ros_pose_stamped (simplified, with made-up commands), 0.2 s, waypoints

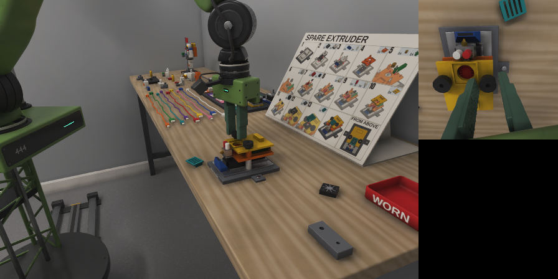R 773 -39 69, 0 0 -100, -70 72 0, 29. Base. Camera 846 -644 317, -21 90 -38, 98 20 -7
pose: {position: {x: 0.7728, y: -0.0392, z: 0.0685}, orientation: {x: 0.375, y: -0.927, z: -0.001, w: 0.001}}
gripper: {position: 0.0293}
base: {forward: 0.0000, left: 0.0000, turn_left: 0.000}

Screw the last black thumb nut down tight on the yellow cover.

pose: {position: {x: 0.7729, y: -0.0393, z: 0.0683}, orientation: {x: 0.530, y: -0.848, z: -0.002, w: -0.001}}
